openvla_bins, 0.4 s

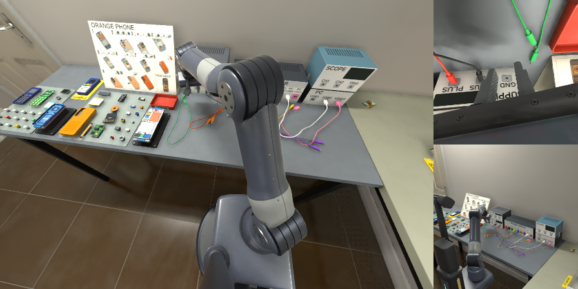R -111 -266 710, -6 15 99, -99 14 -8, 29. Base. Camera 1355, 0 -54 -84

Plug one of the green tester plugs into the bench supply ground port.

96 147 120 130 101 88 68 128 128 128
